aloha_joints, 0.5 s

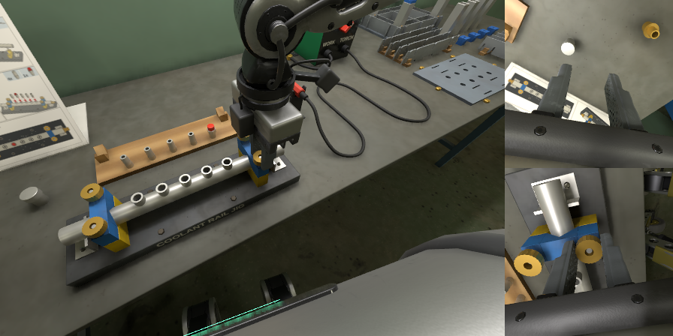R joints 123 34 -116 126 -71 70 161, 329 -108 106, 0 -1 -100, -98 -19 0, 26. L joints 109 73 -81 116 -78 111 -101, 362 332 216, 8 6 -99, -56 83 0, 37. Torso joints 322. Base. Head -17 54. Camera 110 -22 386, 57 -18 -80, -30 -95 0
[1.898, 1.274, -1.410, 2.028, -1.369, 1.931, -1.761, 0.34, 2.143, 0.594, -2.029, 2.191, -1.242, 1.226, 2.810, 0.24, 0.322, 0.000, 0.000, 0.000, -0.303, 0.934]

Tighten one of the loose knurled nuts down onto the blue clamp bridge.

[1.898, 1.274, -1.410, 2.028, -1.369, 1.931, -1.761, 0.34, 2.136, 0.596, -2.020, 2.195, -1.247, 1.232, 2.751, 0.37, 0.322, 0.000, 0.000, 0.000, -0.305, 0.933]
